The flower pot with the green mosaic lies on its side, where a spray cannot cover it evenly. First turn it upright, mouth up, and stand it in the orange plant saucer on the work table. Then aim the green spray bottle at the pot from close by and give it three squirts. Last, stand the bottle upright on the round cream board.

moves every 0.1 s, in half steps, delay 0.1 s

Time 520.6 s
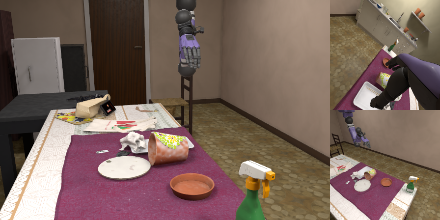C514 R530540602501600500522500403093t515490622i521603619m504605623r487605619l472601598e527552679

hold
R500496500
R500486500e500486500
R500472500e500470503
R500460500e500458503
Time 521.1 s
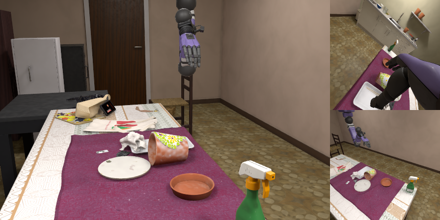C514 R530536602501600500522500403093t515490622i521603619m504605623r487605619l472601598e527549679

R500450500e499454496
R500446500e500452492
R500448500e499454493
R500454500e500456497
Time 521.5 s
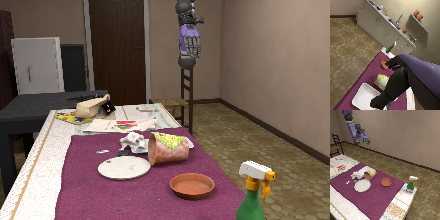C514 R530526602501600500523500403093t515490622i521603619m504605623r487605619l472601598e527540678

R500456500e500456500
R500458500e501456501
R500460500e500458503
R500458500e500458500
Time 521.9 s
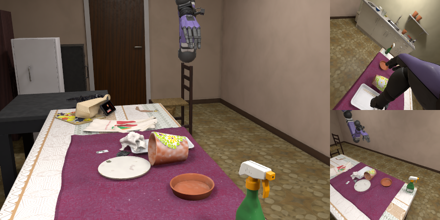C514 R530517602501600500522500403093t515490622i521603619m504605623r487605619l472601598e527531678

R500456500e500458500
R500456500e500456500
R500458500e500456500
R500464500e500460506
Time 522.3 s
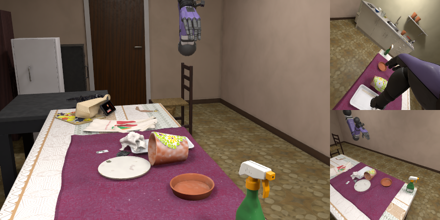C514 R530508602501600500522500403093t515490622i521603619m504605623r487605619l472601598e527522678

R500476500e501466510
R500490500e501482510
hold
hold
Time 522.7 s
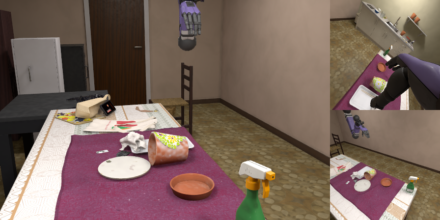C514 R530505602501600500522500403093t515490622i521603619m504605623r487605619l472601598e527517679

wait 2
R500498500
B504500496
B511500490
B520500482
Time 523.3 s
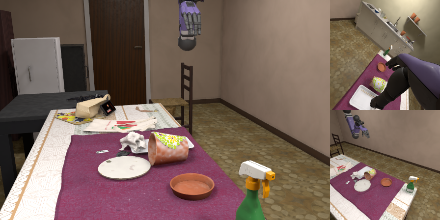C514 R529505601501600500522500402093t515490622i521603619m504605623r487605619l472601598e527517677

B528500474
B536501467
B543502460
B550504454
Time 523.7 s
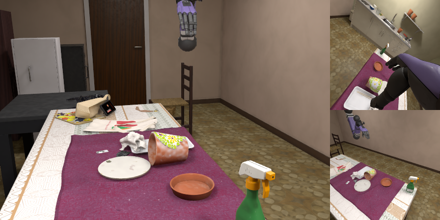C514 R523505590501600500514500401093t515490622i521603619m504605623r487605619l472601598e527517664

B555506448
B559508444
B562511439
B565514436
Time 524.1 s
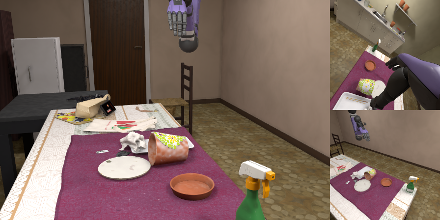C514 R511505569501600500499500400093t515490622i521603619m504605623r487605619l472601598e527517641

B566518433
B565521432
B564524431
B561526431
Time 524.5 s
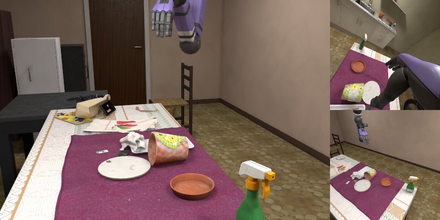C514 R497505548501600500479500402093t515490622i521603619m504605623r487605619l472601598e526517616

B557528432
B552529434
B547530436
B542529440
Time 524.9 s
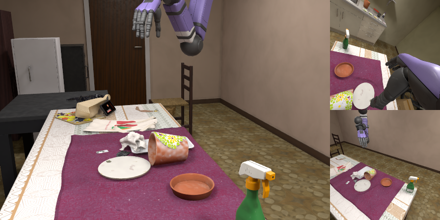C514 R484505533501600500461500408093t515490622i521603619m504605623r487605619l472601598e526517595

B536528444
B531526450
B526523455
B520520462
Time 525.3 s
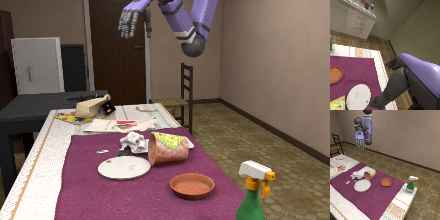C514 R474505526501600500447500415093t515490622i521603619m504605623r487605619l472601598e526517581

B515516468
B512512476
B508509483
B504505491
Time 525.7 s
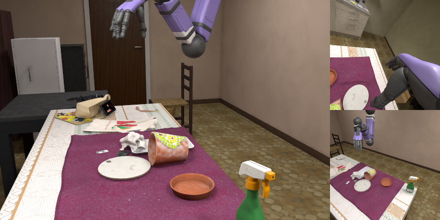C514 R469505525500600500440500420093t515490622i521603619m504605623r487605619l472601598e526517576

hold
hold
hold
hold
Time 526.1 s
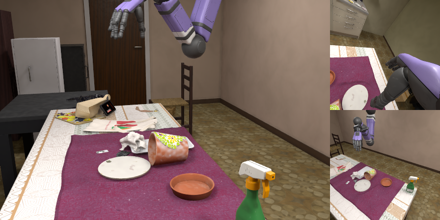C514 R469505525500600500439500421093t515490622i521603619m504605623r487605619l472601598e526517576

hold
R497502500
R494506500501502499500
R489512499504502499500
R480518499509504498500
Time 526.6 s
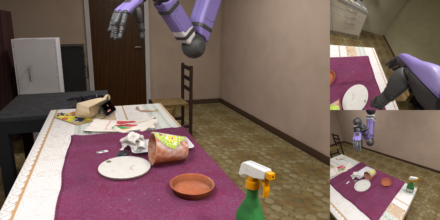C514 R468506525501600501438501421093t515490622i521603619m504605623r487605619l472601598e526517576

R473526497510506496500
R468534497512506495500
R466540498513506494500
R459546499514506495500
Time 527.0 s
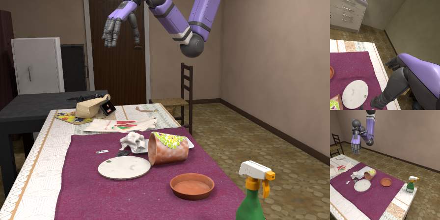C514 R462513524505599509435510424093t515490622i521603619m504605623r487605619l472601598e524516575

R457554501516508494500
R456562502517508492500
R456568502517506492500
R456574505519506491500
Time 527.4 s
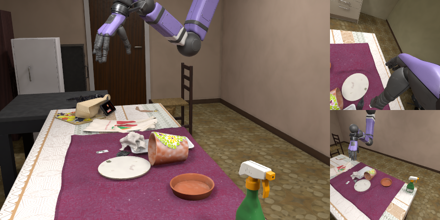C514 R453525525511597521433523430093t515490622i521603619m504605623r487605619l472602598e520515574

R460580507519506491500
R464584508517504490500
R470588511516504488500
R475592514515502487500
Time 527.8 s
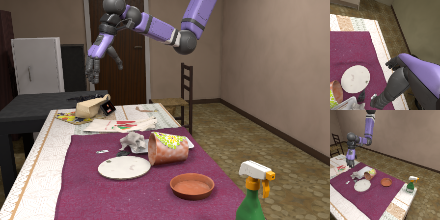C514 R446542527520592534433538436093t515490622i521603619m504605623r487605619l472602598e516513574

R485594516513502485500
R495594518511502482500
R503594519509500481500
R512592519508500479500
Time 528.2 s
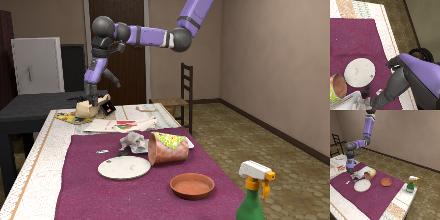C514 R445562531532585542438552441093t515490622i521603619m504605623r487605619l472602598e511510574

R524588521507500478500e474488504
R533582521504502478500e476488506
R540576523501502477500
R546568521500502476500
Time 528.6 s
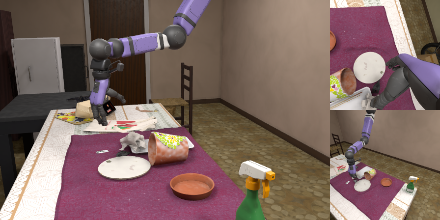C514 R452579536546577544447564444093t515490622i521603619m504605623r487605619l472602598e505507575

R550558519500502476500
R554550518500502476500
R557542518500502476500
R556534517498504477500
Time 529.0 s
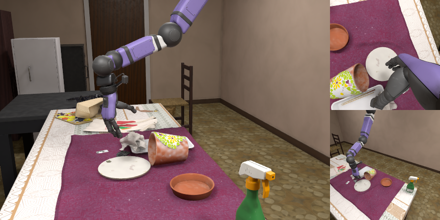C514 R463589540559568544459572444093t515490622i521603619m504605623r487605619l472602598e501505576

R552526515497504479500
R549520512497504481500
R545514511498504483500
R539510510499504484500
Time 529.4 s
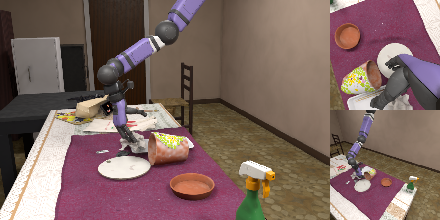C514 R474594543569559541468576444093t515490622i521603619m504605623r487605619l472602598e499503578

R531504507499504487500
R522502504498502491500
R514502504497500494500
hold
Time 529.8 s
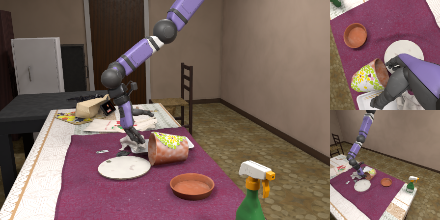C514 R480594544574555539472578444093t515490622i521603619m504605623r487605619l472602598e497503578

R501500499
hold
hold
Rt500501500i500499500m500499500r500499500
